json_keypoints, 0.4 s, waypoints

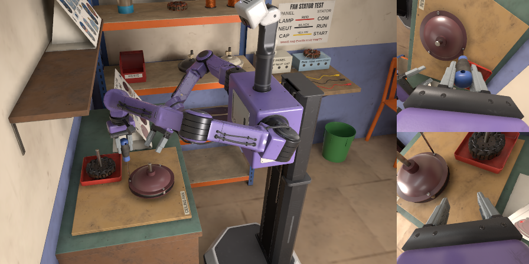R 464 -203 86, 57 41 -71, 58 -81 0, 66. L 578 -25 223, 0 -2 -100, 97 24 0, 33. Base. Camera 510 1072 988, -17 -82 -55, -98 21 -1
{"right": {"points": [396.0, -252.8, 170.8, 439.3, -168.3, 85.7, 489.5, -238.2, 85.3]}, "left": {"points": [578.1, -22.7, 343.2, 604.4, -18.4, 223.2, 552.6, -31.2, 223.2]}, "base": [0.0, 0.0, 0.000]}

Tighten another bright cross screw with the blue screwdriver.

{"right": {"points": [396.4, -252.8, 171.1, 439.6, -168.7, 85.6, 489.6, -238.6, 85.3]}, "left": {"points": [578.1, -23.0, 336.3, 587.8, -20.2, 216.3, 570.1, -29.6, 216.3]}}
